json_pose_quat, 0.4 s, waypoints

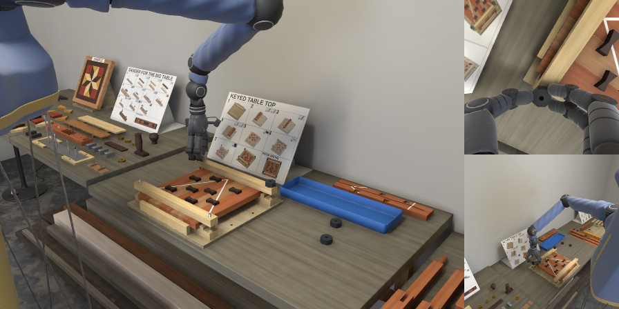R 658 -359 88, 0 -1 -100, -100 -5 0, 24, tips 0 -25 158, 15 19 160, -15 22 161. Base. Camera -776 -993 724, 88 31 -37, 32 -95 -2
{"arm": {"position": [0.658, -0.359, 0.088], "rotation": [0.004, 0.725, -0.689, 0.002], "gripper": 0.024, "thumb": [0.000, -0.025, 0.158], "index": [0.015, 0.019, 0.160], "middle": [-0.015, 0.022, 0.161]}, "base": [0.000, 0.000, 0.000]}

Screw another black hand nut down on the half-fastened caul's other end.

{"arm": {"position": [0.658, -0.359, 0.087], "rotation": [0.002, 0.414, -0.910, 0.005], "gripper": 0.009, "thumb": [0.000, -0.008, 0.149], "index": [0.015, 0.004, 0.152], "middle": [-0.015, 0.004, 0.152]}}
